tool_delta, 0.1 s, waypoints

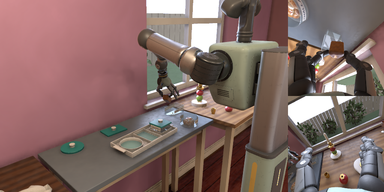R 668 357 1593, -61 7 79, 77 30 56, 126, tips 0 -75 145, 23 74 147, 0 74 147, -23 74 147. L 144 475 1515, 17 95 26, -91 5 41, 32, tips 0 27 145, 23 -79 145, 0 -23 146, -23 -77 145. Base. Camera 631, 0 30 95, 100 1 0

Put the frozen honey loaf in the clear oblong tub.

R499500500501500500500i500500500m500500500r500500500 L460472525508495523486t500492498i500499500m500510497r500500500 B500501500
